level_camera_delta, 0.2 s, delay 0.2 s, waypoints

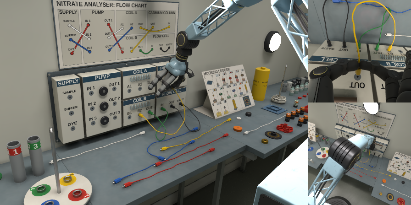R 100 416 1272, -22 94 26, -77 0 -64, 0, tips 0 -14 158, 30 116 165, 0 8 160, -30 116 164. Base. Camera 652, 1 37 93, 100 -3 0

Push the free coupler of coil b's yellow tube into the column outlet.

R491500511500500500501t500502499i500500500m500495497r500500500 B500500500
